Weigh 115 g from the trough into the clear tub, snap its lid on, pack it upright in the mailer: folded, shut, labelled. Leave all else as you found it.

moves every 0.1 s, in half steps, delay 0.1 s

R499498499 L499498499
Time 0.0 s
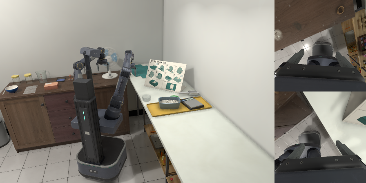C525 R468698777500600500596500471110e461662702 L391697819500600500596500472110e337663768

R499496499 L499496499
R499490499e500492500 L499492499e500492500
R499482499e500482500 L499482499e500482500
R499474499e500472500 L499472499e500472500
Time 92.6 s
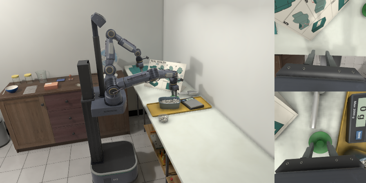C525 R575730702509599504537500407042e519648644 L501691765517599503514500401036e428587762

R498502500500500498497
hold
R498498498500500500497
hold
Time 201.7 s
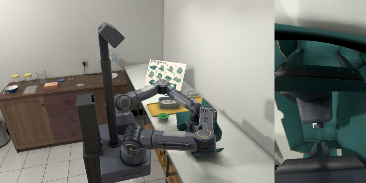C525 R588719514501600500598499520014e562655440 L582733546501600500521500402110e534658605

R537476500e505498515
R545478502e505502515
R545482502
R544482504
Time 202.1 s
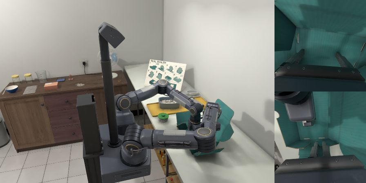C525 R596713514500600500598500520015e562654443 L582733546501600500521500402110e534658605

R540478503500500500540
R526468502500500500540
R511462498500500500540
R499464496500500500540
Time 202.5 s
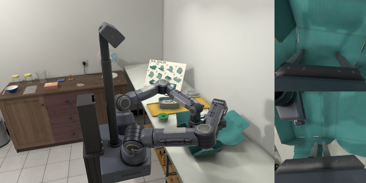C525 R604708514500600500598500520015e563652447 L582733546501600500521500402110e534658606

R491474494500500500540e497490495
R491486496500500498540e498500491
R496494499498500498540
R498498500500500500540
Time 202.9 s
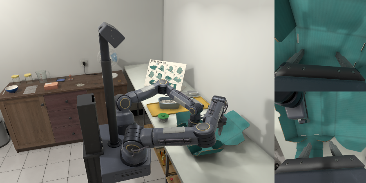C525 R603703513501600500598499520068e562649446 L582733546501600500520500402110e534658606

R498500500500500502535
hold
hold
hold
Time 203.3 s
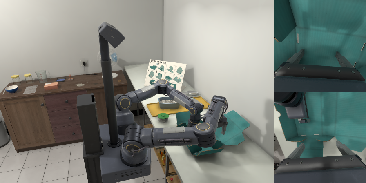C525 R603703513500600500598500520110e562649446 L582733546501600500520500402110e534658606

R495518497501504513500
R492536492503508525500
R499546494503506523500
R507546497
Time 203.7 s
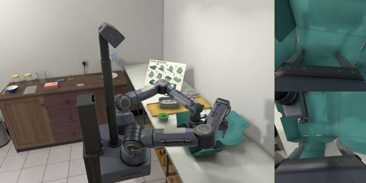C525 R602708512488599501598511517110e563652447 L582733546501600500520500402110e534658606

R502538500
R492526498500502500500
R478506497508502502500e495516474
R466490496516500503500
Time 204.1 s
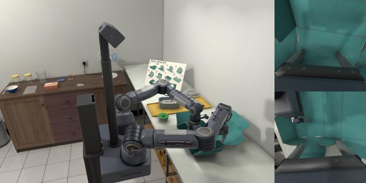C525 R602715512486599503598513516110e564657447 L582733546500600500520500402110e534658606

R457486492519498506500
R452490493521498509500
R452494493520498511500
R454500494518496510500
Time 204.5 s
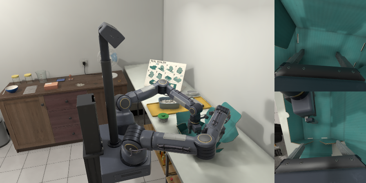C525 R594712510483597516597514519110e561658437 L582733546500600500520500402110e534658606

R454504494516494512500e486526464
R460508497512496511500e490532473
R474506498e493520484
R488506499501498504500
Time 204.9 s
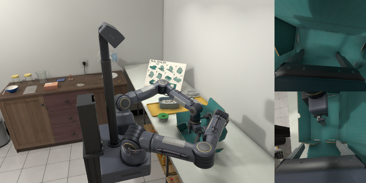C525 R586713509477594526596518523110e558663429 L582733546500600500520500402110e534658606

hold
hold
hold
R494508501502500492500
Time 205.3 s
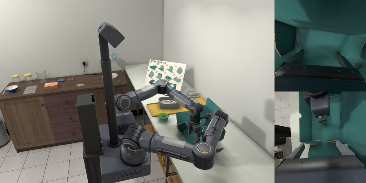C525 R585713509476594526596518523110e557664428 L582733546500600500520500402110e534658606

R493514503503498484492
R495514503503498486500
R499510504502500492484
R501510506
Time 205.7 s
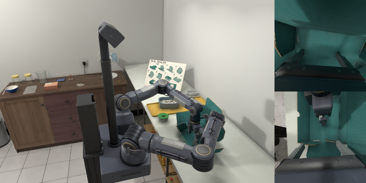C525 R585714510485595529597508524110e556664425 L582733546500600500520500402110e534658606

R501508506500500500475
R503508507
R503506507498502500492
R504506509498504498500
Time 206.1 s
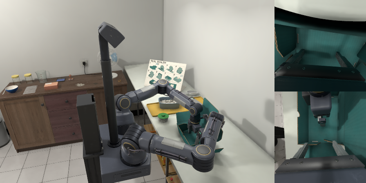C525 R586715511487595529597506523078e556664425 L582733546500600500520500402110e534658606

R504506509501504496492
R503508507501504496500
R501508506501504496500
hold
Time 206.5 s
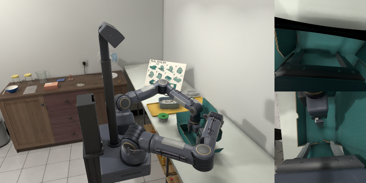C525 R587716512491595530598503520069e556664425 L582733546500600500520500402110e534658606

hold
R498506502
hold
R498506502498498500491
R498506502492500498500
R500508502486502497500
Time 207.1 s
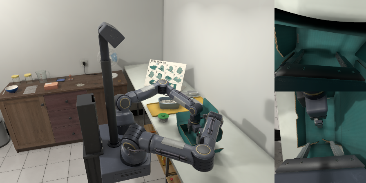C525 R587716512492595530598502519069e556664425 L582733546500600500520500402110e534658606

R497510503485502495500
R497512503483500494500e512488527
R498516502480500496500e514494530
R496520499480500496500
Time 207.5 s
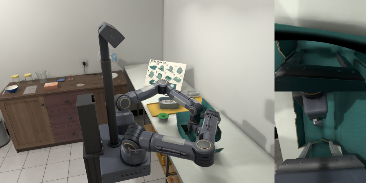C525 R587717513496597523598500518060e558660429 L582733546500600500520500402110e534659606

R496520499
R497520497494500501500
hold
hold
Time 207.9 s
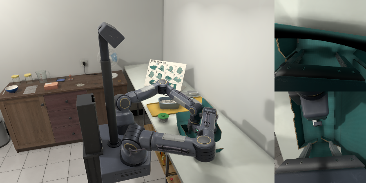C525 R588717513499599513598499518060e559658433 L582733546500600500520500402110e534659605

L495478505498500498460
L492434508497500497460e483466521
L494396509495498495460e476448525
L492392510495498493460e474446523
